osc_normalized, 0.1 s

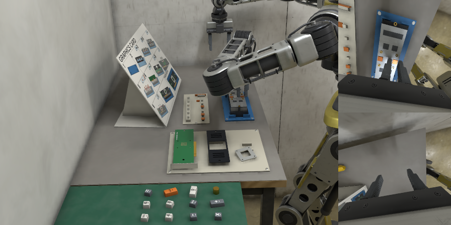R 560 -214 121, 0 0 -100, -88 -48 0, 67. L 337 71 58, -1 1 -100, -88 -48 0, 17. Base. Camera -186 1391 722, 48 -75 -46, -86 -51 -7

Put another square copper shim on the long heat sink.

[0.000, 0.000, 0.000, 0.000, 0.000, 0.000, -0.21, 0.026, 0.016, 0.034, 0.000, 0.000, 0.000, 0.69, 0.000, 0.000, 0.000]
